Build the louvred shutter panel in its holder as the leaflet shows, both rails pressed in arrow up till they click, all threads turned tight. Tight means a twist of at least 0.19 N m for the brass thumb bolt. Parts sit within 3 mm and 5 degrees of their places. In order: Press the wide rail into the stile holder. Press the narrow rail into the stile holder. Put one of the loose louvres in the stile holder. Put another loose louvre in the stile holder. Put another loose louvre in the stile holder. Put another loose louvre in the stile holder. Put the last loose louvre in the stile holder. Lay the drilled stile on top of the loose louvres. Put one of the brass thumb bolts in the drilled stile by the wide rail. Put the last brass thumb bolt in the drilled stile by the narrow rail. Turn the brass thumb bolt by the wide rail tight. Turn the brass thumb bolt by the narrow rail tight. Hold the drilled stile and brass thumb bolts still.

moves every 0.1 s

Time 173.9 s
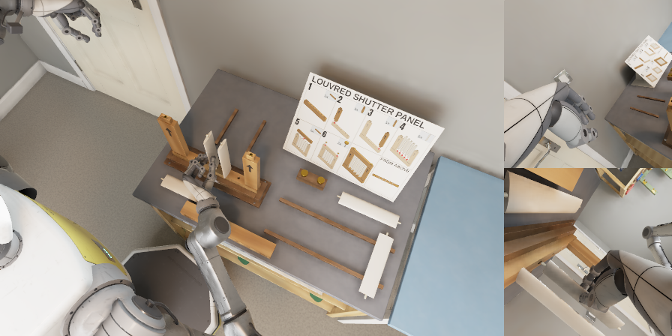C565 R463732365534498594407511534002t517539634i525558635m506556636r489542562e494742228 L391663424519598509420521444015t516467634i525436636m506436635r489459563e289670394

R501500500
hold
hold
hold
R500501499
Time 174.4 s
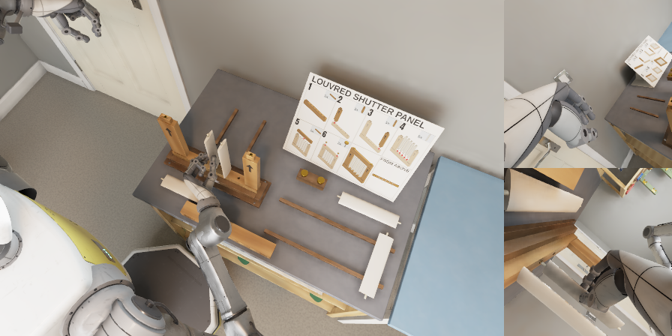C565 R463733365534498594407511534002t517539634i525558635m506556636r489542562e494742228 L391663423520598509420521444015t516467634i525436636m506436635r489459563e289670394

R500502499
R500503499
R500504499
R500505498
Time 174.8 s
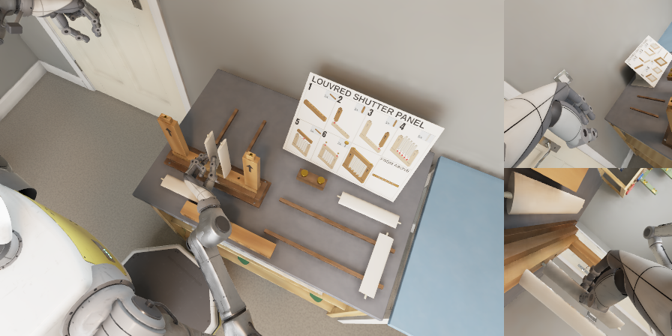C565 R463734365534498594407511534002t517539634i525558635m506556636r489542562e493743228 L391663423520598509420521444015t516467634i525436636m506436635r489459563e289670394

R500505498
R500504499
R500502499
hold
